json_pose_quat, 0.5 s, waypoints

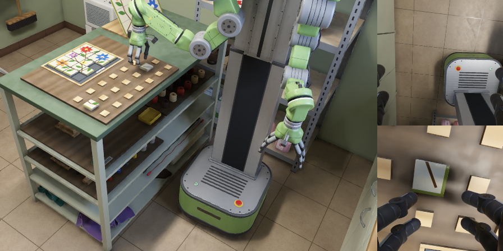R 146 -498 68, 0 -1 -100, 99 13 0, 51, tips 18 -34 146, 18 34 146, -18 34 146, -18 -33 146. L 370 271 50, 0 0 -100, 0 -100 0, 126, tips 18 74 147, 18 -74 147, -18 -74 147, -18 74 147. Base. Camera 1449 356 1034, -69 -30 -66, -46 88 8
{"right": {"position": [0.146, -0.498, 0.068], "rotation": [0.003, 0.661, 0.751, -0.004], "gripper": 0.051, "thumb": [0.018, -0.034, 0.146], "index": [0.018, 0.034, 0.146], "middle": [-0.018, 0.034, 0.146], "ring": [-0.018, -0.033, 0.146]}, "left": {"position": [0.370, 0.271, 0.050], "rotation": [0.001, -1.000, 0.000, 0.001], "gripper": 0.126, "thumb": [0.018, 0.074, 0.147], "index": [0.018, -0.074, 0.147], "middle": [-0.018, -0.074, 0.147], "ring": [-0.018, 0.074, 0.147]}, "base": [0.000, 0.000, 0.000]}

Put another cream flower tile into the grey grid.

{"right": {"position": [0.129, -0.466, 0.061], "rotation": [-0.003, 0.740, 0.673, -0.002], "thumb": [0.018, -0.033, 0.146], "ring": [-0.018, -0.034, 0.146]}, "left": {"rotation": [0.001, -1.000, 0.000, 0.000]}}
